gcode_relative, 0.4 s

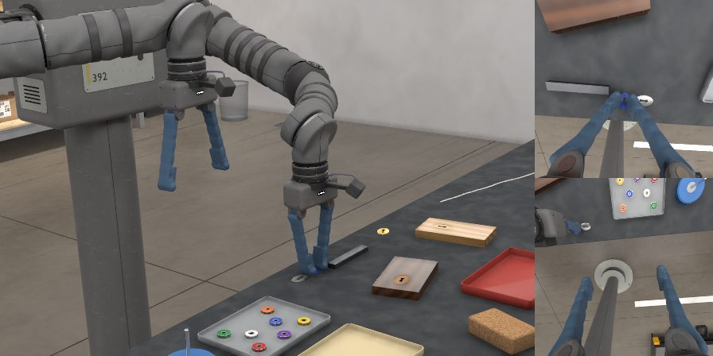R 509 -146 212, 0 0 -100, 16 -99 0, 124. L 609 32 15, 1 -1 -100, 1 -100 1, 14. Camera 1543 -986 591, -69 67 -28, 71 71 -4

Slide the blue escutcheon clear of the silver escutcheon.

T2 G91 G1 X-17.9 Y-1.5 Z0.0 A-0.1 B0.4 C1.5 S13.8
